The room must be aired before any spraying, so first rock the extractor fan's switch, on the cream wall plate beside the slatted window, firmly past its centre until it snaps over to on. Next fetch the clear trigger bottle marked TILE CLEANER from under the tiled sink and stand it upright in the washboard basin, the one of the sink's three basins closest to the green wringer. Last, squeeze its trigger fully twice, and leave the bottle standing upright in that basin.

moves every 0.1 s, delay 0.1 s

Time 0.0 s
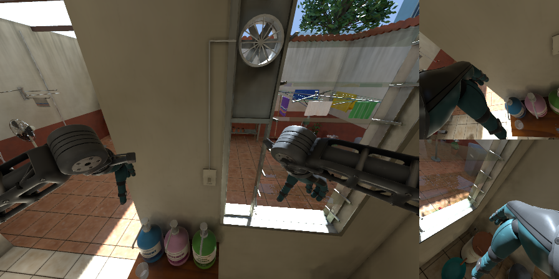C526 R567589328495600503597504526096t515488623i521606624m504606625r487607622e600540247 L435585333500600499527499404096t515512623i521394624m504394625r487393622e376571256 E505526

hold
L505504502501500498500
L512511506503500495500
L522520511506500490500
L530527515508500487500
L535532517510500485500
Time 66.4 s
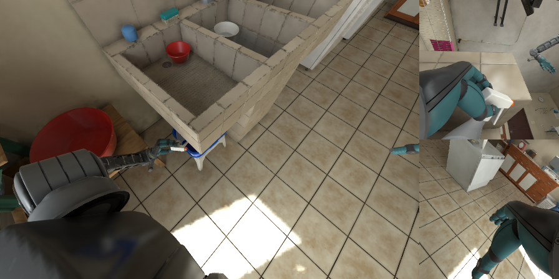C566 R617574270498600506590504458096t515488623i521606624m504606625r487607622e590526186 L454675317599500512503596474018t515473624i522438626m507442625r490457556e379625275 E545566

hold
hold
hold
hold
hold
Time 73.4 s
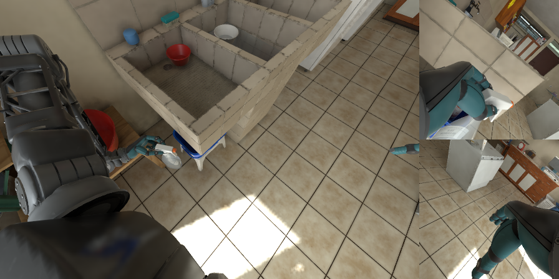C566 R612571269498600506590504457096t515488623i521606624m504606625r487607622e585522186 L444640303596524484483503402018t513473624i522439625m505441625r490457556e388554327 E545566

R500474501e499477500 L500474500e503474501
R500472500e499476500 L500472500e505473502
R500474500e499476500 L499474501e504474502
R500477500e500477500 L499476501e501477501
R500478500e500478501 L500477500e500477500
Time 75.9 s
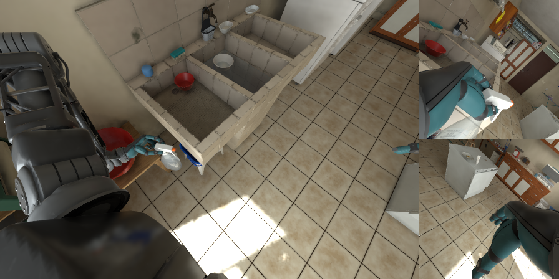C566 R621570270498600506591504458096t515488623i521606624m504606625r487607622e595521186 L452638301596524486485503401018t514473624i522439625m505441625r490457556e397552325 E545566

R500476500e500477500 L499476500e501476501
R500478500e500478500 L500477500e500477500
R500478501e500478500 L500478500e500478500
R500478501e500477500 L500477500e500478500
R500477500e500476500 L500476500e501476500
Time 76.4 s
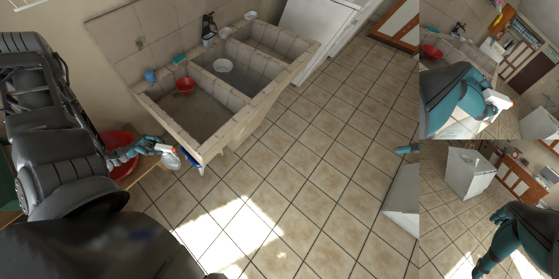C566 R614567269498600506591504458096t515488623i521606624m504606625r487607622e588520186 L446636302596524485484503401018t514473624i522439625m505441625r490457556e390551326 E545566

R500478500e500477500 L500477501e500476500
R500478500e500478500 L500477501e500477500
R500478500e500478500 L500477500e501477500
R500477500e500478500 L500476500e502477501
R500477500e500478500 L499477500e501477501
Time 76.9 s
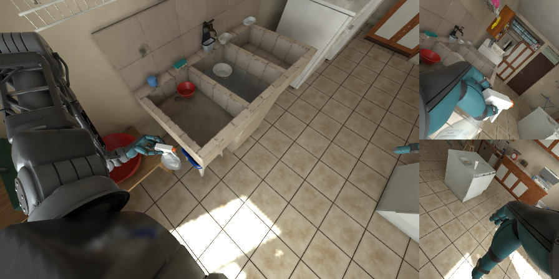C567 R614571269498600506591504458096t515488623i521606624m504606625r487607622e587523185 L445639301596524485484503401018t514473624i522439625m505441625r490457556e389554324 E545566

R500478500e500478500 L500477501e500477500
R500479500e500478500 L500478500e500478500
R500480500e500478500 L500479500e499479500
R500482501e501479500 L499482500e497482499
R500487500e501483500 L500486500e496485498
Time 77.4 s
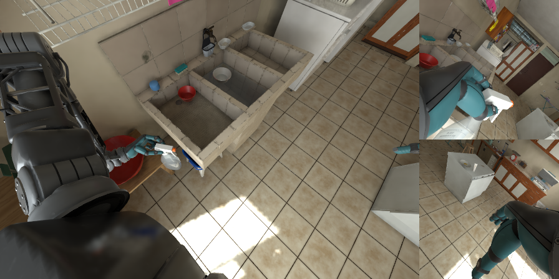C566 R614572272498600506591504458096t515488623i521606624m504606625r487607622e588523189 L445640305596524485484503401018t514473624i522439625m505441625r490457556e389555328 E545566

R500490500e501488500 L500489500e498489499
R500494500e500494500 L500493500e500493500
hold
hold
L500498500
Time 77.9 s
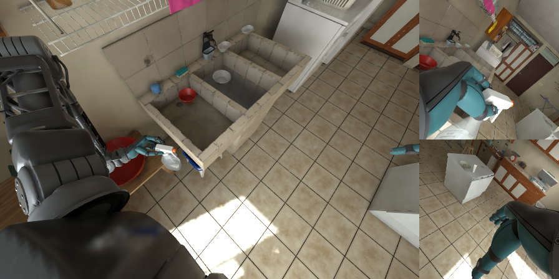C566 R618575270498600506591504458096t515488623i521606624m504606625r487607622e592527186 L449644301596524486485503401018t514473624i522439625m505441625r490457556e392559324 E545566

Lt510460482i498520492m500514493
hold
hold
hold
hold
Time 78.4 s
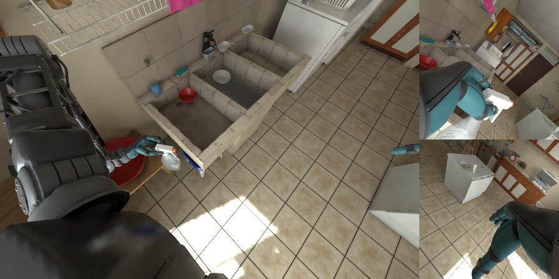C566 R618575270498600506591504458096t515488623i521606624m504606625r487607622e592526186 L449643301596524486485503401018t515473624i522439625m506441625r490457556e392558324 E545566

hold
hold
L500497500498497500500
L500494500496492499500
L502493503495487498500
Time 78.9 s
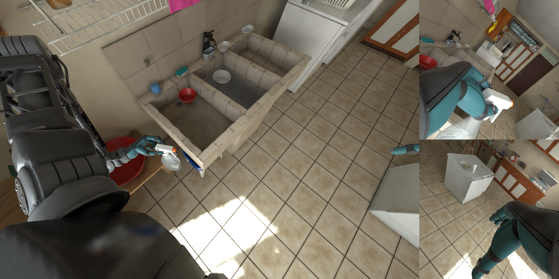C566 R618575270498600506591504458096t515488623i521606624m504606625r487607622e592526186 L449643301596524487486503401018t515473624i522439625m506441625r490457556e392558324 E545566

L506493508495484498500
L512495517496482499500
R500499500 L517496524497481499500
L520497529499480499500
L521498531500480499500
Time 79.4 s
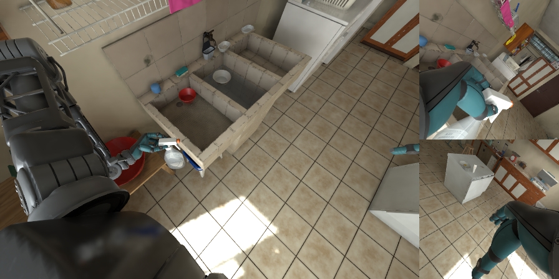C566 R618575270498600506591504458096t515488623i521606624m504606625r487607622e592526186 L454640310597521515516495401018t514472624i522439625m506440625r490457556e388561322 E545566

L522498533500480500500
L522498533499480500500
L522498533499480500500
L523499533500480500500
L523499533500479500500
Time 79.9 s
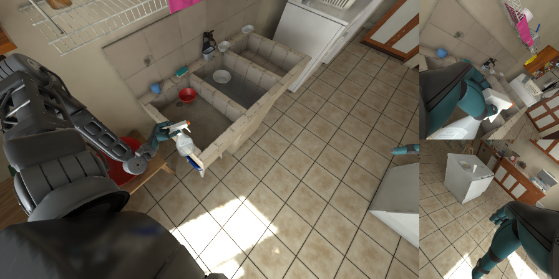C566 R618574270498600506591504458096t515488623i521606624m504606625r487607622e592526186 L464640328586521547549495413018t514472624i522439625m506440625r490457556e381574316 E545566

L523498533500479499500
L522498533500480499500e498566473
L522499533500480500500e510570474
L521503532500480500500e523570476
L521508530500480500500e534565482
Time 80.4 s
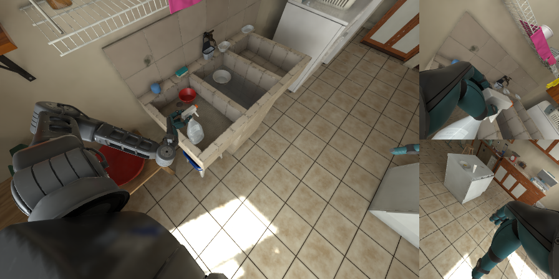C566 R618575270498600506591504458096t515488623i521606624m504606625r487607622e592526186 L475641345564521574576496435018t514472624i522439625m506440625r490457556e382608304 E545566

L518522523500481499500e540563476
L513536515500481499500e542558470
L508548507500483500500e540549469
L505552503500484500500e539541466
L503554502500485500500e539534469
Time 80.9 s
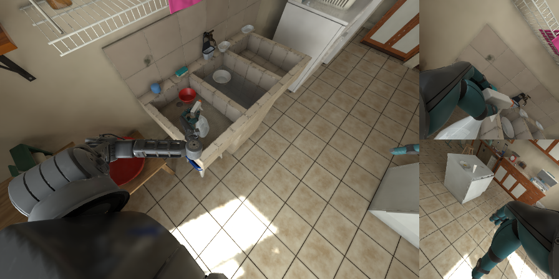C566 R618575270498600506591504458096t515488623i521606624m504606625r487607622e592526186 L481657355537521590593496463018t514472624i522439625m506440625r490457556e403635290 E545566

L503554501500486499500e540526476
L503552501500488499500e537519485
L502548502499490499500e535514489
L501543501499493500500e529510492
L501536500499496500500e523506494
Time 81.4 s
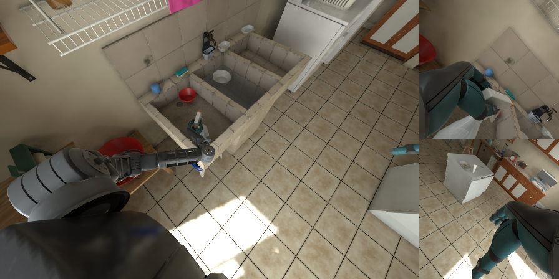C566 R618575270498600506591504458096t515488623i521606624m504606625r487607622e592526186 L482681356518521596598496483018t514472624i522439625m506440626r490457556e418643283 E545566

L500528500
L500520501
L499511501
L500504500
hold
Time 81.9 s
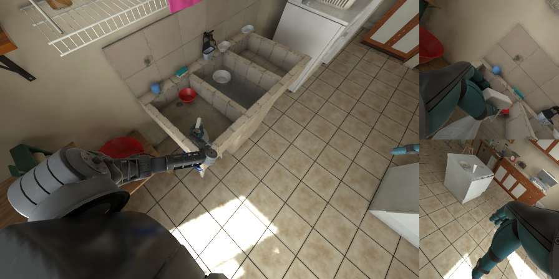C566 R618575270498600506591504458096t515488623i521606624m504606625r487607622e592526186 L482694356514521597599496486018t514472624i522439625m506440626r490457556e426645281 E545566

L500499500
hold
hold
hold
Li499520491m499516492
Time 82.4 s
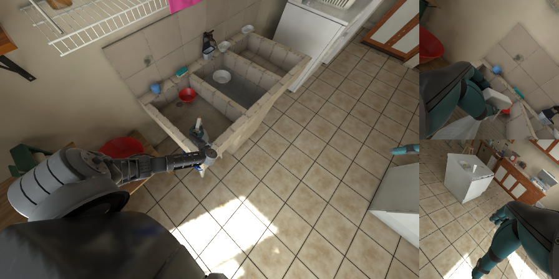C566 R618575270498600506591504458096t515488623i521606624m504606625r487607622e592526186 L482695356514522597599496486018t514472624i522439625m506440625r490457556e426645280 E545566

hold
hold
L500499500501500499500i497518493m501514493
hold
hold
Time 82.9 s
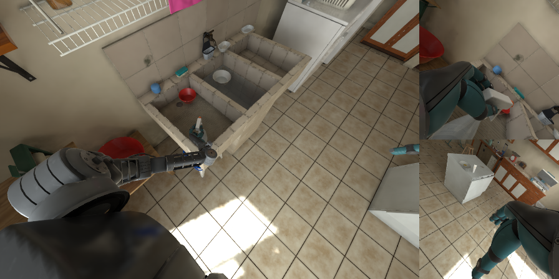C566 R618575270498600506591504458096t515488623i521606624m504606625r487607622e592526186 L481695356515521597599495486018t514472624i524439625m506440626r490457556e426646280 E545566

Li497519492m499517491
hold
hold
hold
hold
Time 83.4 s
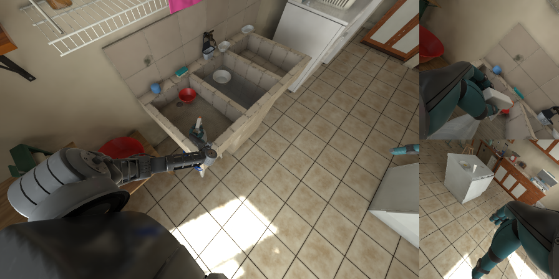C566 R618575270498600506591504458096t515488623i521606624m504606625r487607622e592526186 L482695356515521597599495486018t515472624i525439625m506440625r490457556e426646280 E545566

hold
hold
hold
hold
hold
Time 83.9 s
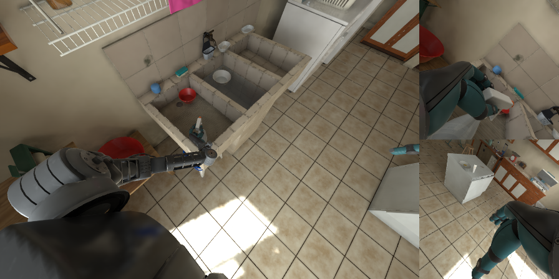C566 R618575270498600506591504458096t515488623i521606624m504606625r487607622e592526186 L482695356515521597599495486018t515472624i525439625m506440625r490457556e426646280 E545566

hold
hold
hold
Lt511461482
hold
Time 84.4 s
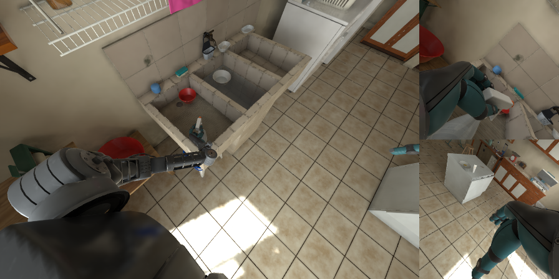C566 R618575270498600506591504458096t515488623i521606624m504606625r487607622e592526186 L482695356515521597599495486018t515472624i525439625m506440625r490457556e426646280 E545566

hold
hold
hold
hold
hold
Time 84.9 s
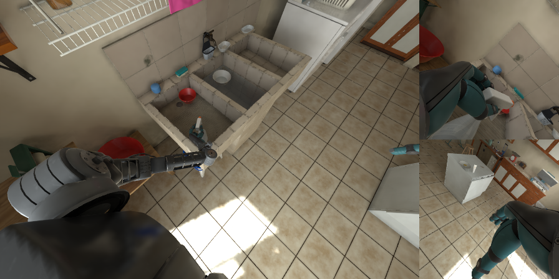C566 R618575270498600506591504458096t515488623i521606624m504606625r487607622e592526186 L482695356515521597599495486018t515472624i525439625m506440625r490457556e426646280 E545566

hold
hold
hold
hold
hold
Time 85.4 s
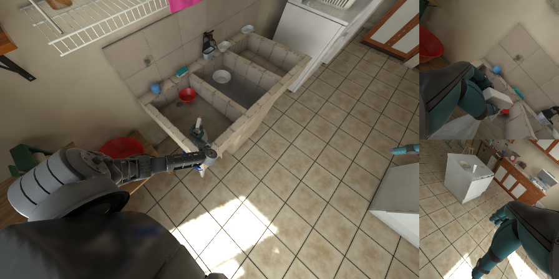C566 R618575270498600506591504458096t515488623i521606624m504606625r487607622e592526186 L482695356515521597599495486018t516472624i525439625m506440625r490457556e426646280 E545566

hold
hold
hold
hold
hold
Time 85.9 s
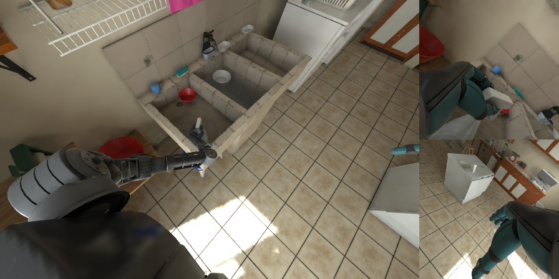C566 R618575270498600506591504458096t515488623i521606624m504606625r487607622e592526186 L482695356515521597599495486018t516472624i525439625m506440625r490457556e426646280 E545566

hold
hold
hold
hold
hold
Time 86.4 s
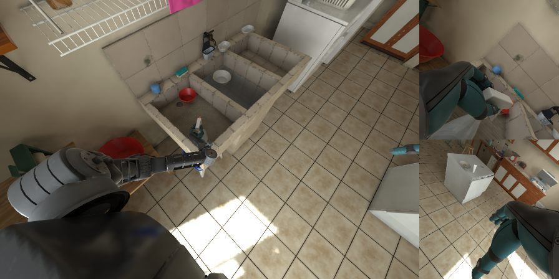C566 R618575270498600506591504458096t515488623i521606624m504606625r487607622e592526186 L482695356515521597599495486018t516472624i525439625m506440625r490457556e426646280 E545566

hold
hold
Lt511461482i495520492m499516492
hold
hold
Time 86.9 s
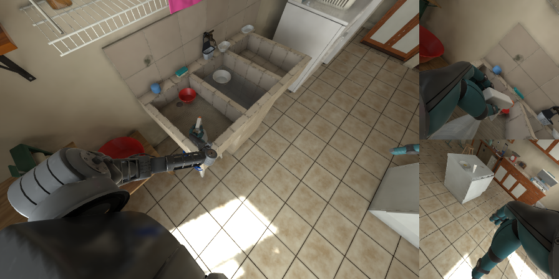C566 R618575270498600506591504458096t515488623i521606624m504606625r487607622e592526186 L482695356515521597599495486018t516472624i525439625m506440625r490457556e426646280 E545566

hold
hold
hold
hold
hold
